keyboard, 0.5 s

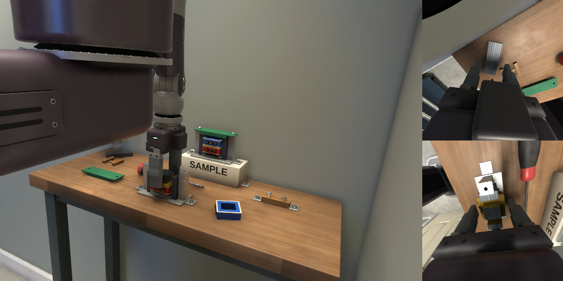R -92 273 634, 0 100 -1, 42 1 91, 68. L -293 273 894, 11 99 8, 46 2 -89, 50. Base. Camera 323, 2 27 96, 100 -7 0

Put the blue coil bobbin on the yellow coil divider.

R> d10 r25 s6 q8 z8
